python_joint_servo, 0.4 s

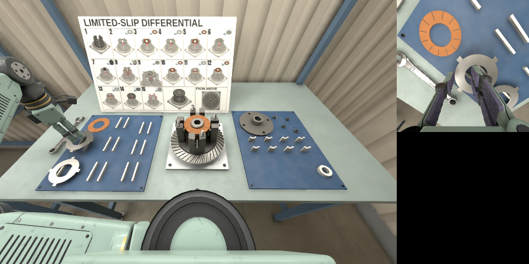R joints -94 101 82 75 81 100 63, 565 492 51, 0 0 -100, -71 -70 0, 35. Torso joints 589. Base. Head 0 50. Camera 233 0 458, 64 0 -77, 0 -100 0
arm.servo_j([-1.636, 1.769, 1.434, 1.304, 1.411, 1.749, 1.097])
arm.gripper.move(0.035)
torso.move(0.589)
base.move(0.000, 0.000, 0.000)
head.move(0.001, 0.873)

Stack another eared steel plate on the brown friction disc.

arm.servo_j([-1.655, 1.782, 1.415, 1.375, 1.389, 1.758, 1.039])
arm.gripper.move(0.028)
